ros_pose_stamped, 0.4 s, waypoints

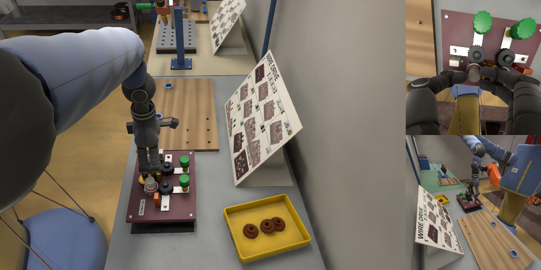R 599 -189 103, 0 0 -100, -19 -98 0, 23, tips 0 -24 159, 15 22 160, -15 22 160. Base. Camera 590 -725 730, 21 67 -71, 96 -29 1
pose: {position: {x: 0.5990, y: -0.1886, z: 0.1031}, orientation: {x: 0.995, y: -0.097, z: -0.002, w: 0.000}}
gripper: {position: 0.0234}
thumb: {thumb_x: 0.0000, thumb_y: -0.0238, thumb_z: 0.1588}
index: {index_x: 0.0152, index_y: 0.0219, index_z: 0.1599}
middle: {middle_x: -0.0152, middle_y: 0.0224, middle_z: 0.1604}
base: {forward: 0.0000, left: 0.0000, turn_left: 0.000}

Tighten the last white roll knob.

pose: {position: {x: 0.5979, y: -0.1885, z: 0.1030}, orientation: {x: 0.960, y: 0.279, z: -0.003, w: -0.002}}
gripper: {position: 0.0237}
thumb: {thumb_x: 0.0000, thumb_y: -0.0232, thumb_z: 0.1579}
index: {index_x: 0.0152, index_y: 0.0212, index_z: 0.1598}
middle: {middle_x: -0.0152, middle_y: 0.0225, middle_z: 0.1603}
